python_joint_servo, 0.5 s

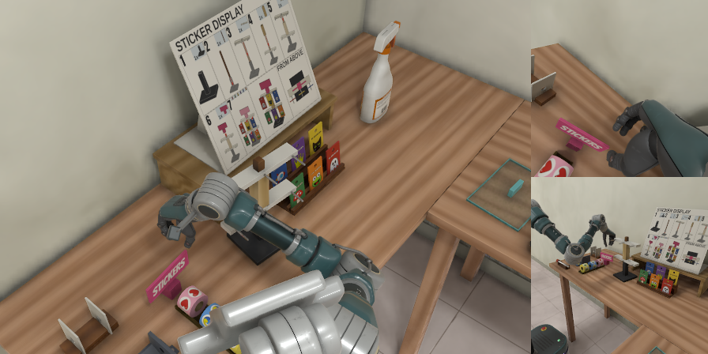R joints 12 48 5 113 42 -84 19, 514 -359 182, 2 0 -100, 99 -10 2, 30, tips 15 24 124, 24 70 125, 6 70 125, -10 40 66, -22 39 60. Torso joints 814. Base. Camera -68 234 1209, 36 -59 -72, -86 -51 -1
arm.servo_j([0.215, 0.840, 0.090, 1.966, 0.730, -1.474, 0.325])
arm.gripper.move(0.030)
arm.move_thumb(0.015, 0.024, 0.124)
arm.move_index(0.024, 0.070, 0.125)
arm.move_middle(0.006, 0.070, 0.125)
arm.move_ring(-0.010, 0.040, 0.066)
arm.move_little(-0.022, 0.039, 0.060)
torso.move(0.814)
base.move(0.000, 0.000, 0.000)

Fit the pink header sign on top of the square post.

arm.servo_j([0.234, 0.741, -0.058, 1.890, 0.600, -1.375, 0.329])
arm.gripper.move(0.031)
arm.move_index(0.023, 0.070, 0.125)
arm.move_little(-0.021, 0.039, 0.060)
